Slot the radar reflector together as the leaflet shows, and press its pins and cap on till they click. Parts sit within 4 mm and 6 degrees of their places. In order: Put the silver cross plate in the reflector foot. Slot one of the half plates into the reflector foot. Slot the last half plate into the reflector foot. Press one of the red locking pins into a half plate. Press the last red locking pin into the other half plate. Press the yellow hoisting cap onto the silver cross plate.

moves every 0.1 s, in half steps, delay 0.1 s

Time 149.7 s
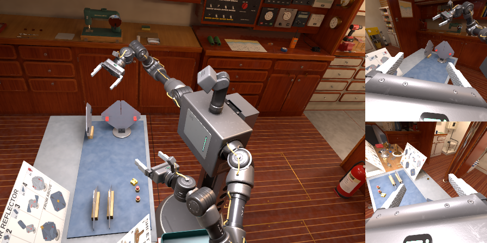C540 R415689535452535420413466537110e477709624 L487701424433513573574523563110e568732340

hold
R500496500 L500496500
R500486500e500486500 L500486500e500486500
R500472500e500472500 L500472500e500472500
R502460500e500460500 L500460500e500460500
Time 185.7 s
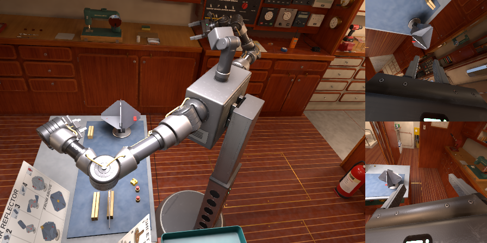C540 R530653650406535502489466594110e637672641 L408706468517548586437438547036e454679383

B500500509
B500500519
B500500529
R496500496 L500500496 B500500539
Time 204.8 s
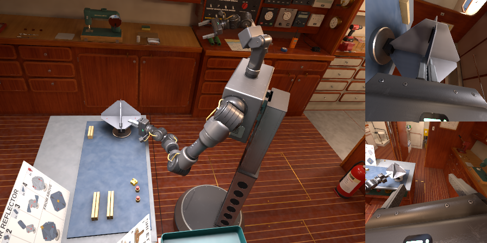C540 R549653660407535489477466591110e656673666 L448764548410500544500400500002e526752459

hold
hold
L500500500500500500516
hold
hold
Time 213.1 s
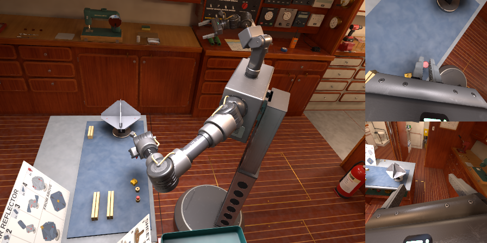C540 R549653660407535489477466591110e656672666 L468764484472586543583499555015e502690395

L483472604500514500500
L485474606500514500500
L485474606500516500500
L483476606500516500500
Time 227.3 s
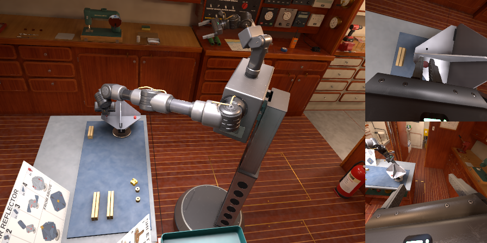C540 R549653660407535489477466591110e656673666 L415754551492585551599500515015e483682496

hold
hold
L498504498
L498508500
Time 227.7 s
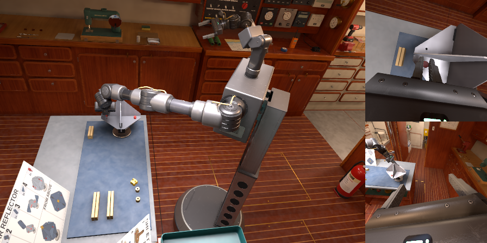C540 R549653660407535489477466591110e656673666 L415754551492585551599500515015e483681496

L500510500500500498500
L500510500
L498512500
L498512500e496506498
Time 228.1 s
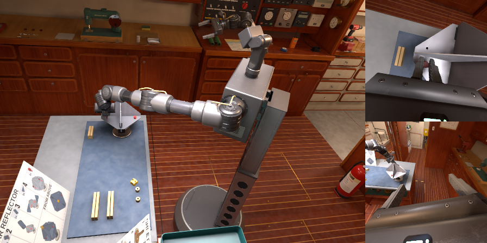C540 R549653660407535489477466591110e656673666 L415756551493586551599499515015e483683496

L500510500e496502492
L500510500e496502492
L500512500
L500514500
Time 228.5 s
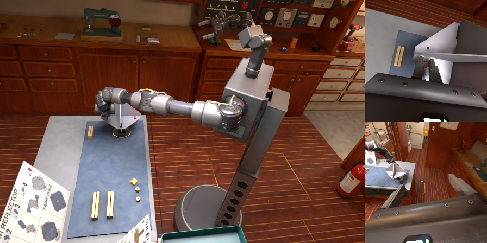C540 R549653660407535489477466591110e656672666 L415758551492586551599500515015e483684495

L500516500
L500518500498500500500
L500516500
L500518500e500508496
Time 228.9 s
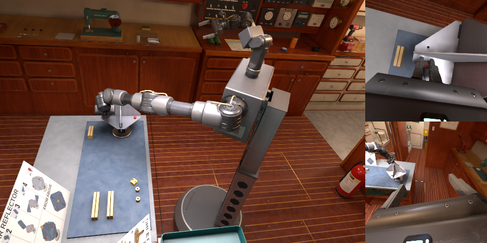C540 R549653660407535489477466591110e656673666 L415760551492586551599500515015e484686496

L500520500e496504492
L500522500e498506496
Le502510500
L500514500
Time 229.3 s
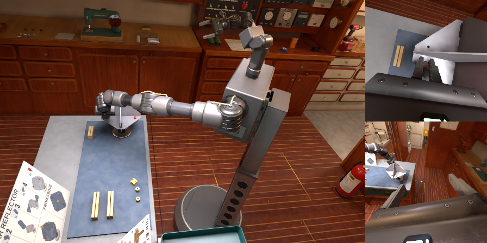C540 R550653660407535489477466591110e656673665 L415761551492586551599500515015e483686494

L500506498
L500502498
L500498500
L500496500
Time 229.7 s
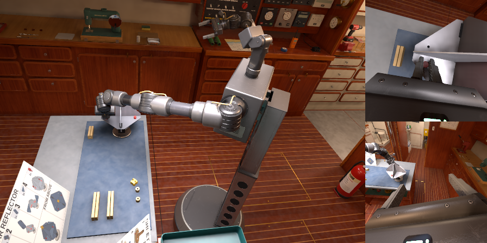C540 R549653660407535489477466591110e656673665 L415761551492586551599500515015e483686494

hold
hold
L500496500500500500510
hold
hold
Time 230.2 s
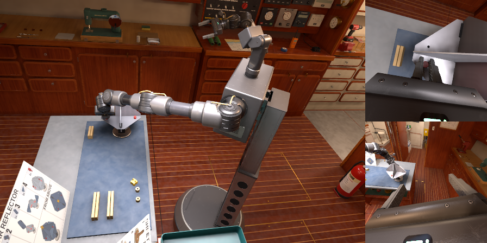C540 R549653660407535489477466591110e656672666 L415761551492586550599500515015e483685494

hold
hold
L500494496
L502484492
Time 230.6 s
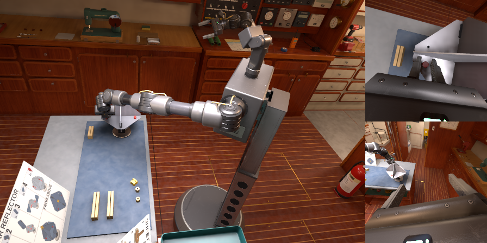C540 R549653660407535489477466591110e656672666 L415761551492586551599500515025e483685494

L503464482
L507450472
L513446456500498500500
L526452441500498500506
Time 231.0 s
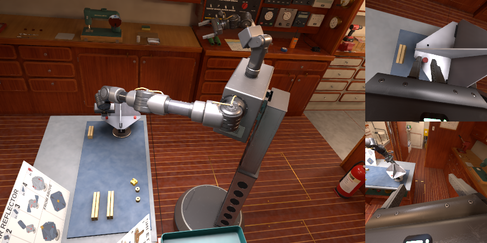C540 R549653661407535489477466591110e656673666 L415753547492586551599500516025e478676485

L538466425500496500500
L551484416500494498510e490482360
L559500408500492498500e504498360
L559506406500492498500e512500370
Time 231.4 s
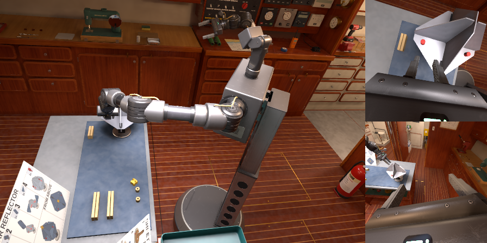C540 R549653660407535489477466591110e656673666 L424748532490586550598500520035e474668458

L561514406500488498500e518500378
L561528408500486498500
L559532412500482500500
L557536412502480500500
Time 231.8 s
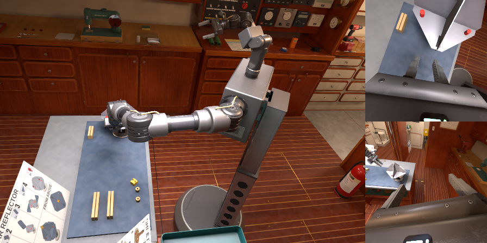C540 R549653660407535489477466591110e656673666 L436751513485586549596500529035e478668433

L557540410500480498500
L557540410500478498500
L555542412500476500500
L555546412500474500500
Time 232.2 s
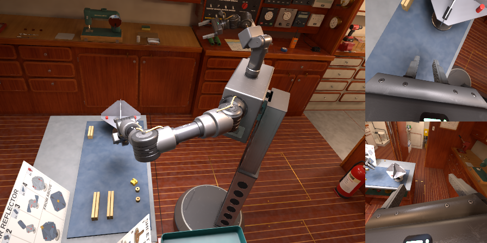C540 R549653660407535489477466591110e656673666 L447759494478586546590500543035e486673413

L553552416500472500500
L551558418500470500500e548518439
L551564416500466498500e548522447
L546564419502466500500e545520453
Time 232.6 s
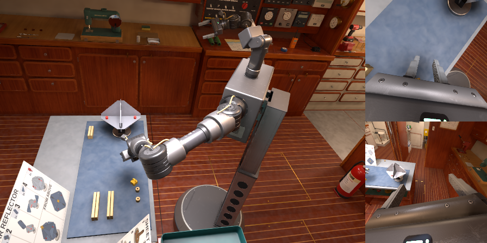C540 R549653660407535489477466591110e656672666 L459772475467586540577500564035e499678396

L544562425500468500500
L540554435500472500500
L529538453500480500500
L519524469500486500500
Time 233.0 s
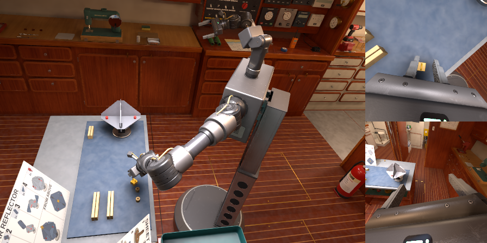C540 R549653660407535489477466591110e656672666 L467782462461586533564500577035e504682391

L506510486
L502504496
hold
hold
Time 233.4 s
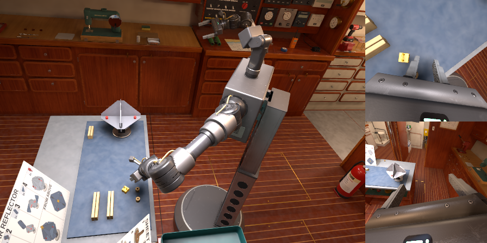C540 R549653660407535489477466591110e656673666 L469784459459586531561500579035e506683389

L490496496500498500500
L478492489502496500500
L463490475502492500500
L455490463500490500500
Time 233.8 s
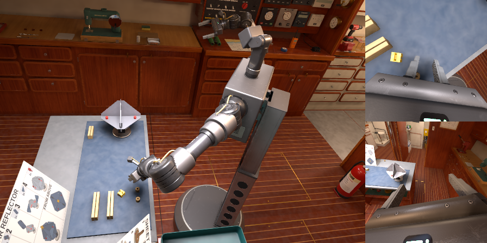C540 R549653660407535489477466591110e656673666 L466783458459585531559499581035e507682388

L459498453500488500500
L471506451500488500500
L487512460498492500500
L497510474498496502500
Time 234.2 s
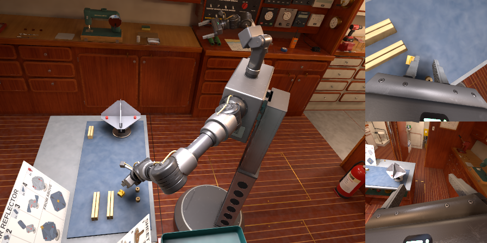C540 R549653660407535489477466591110e656673666 L458783449456586528553499585035e509681387

L502506486
hold
hold
hold
L500500500500494500500
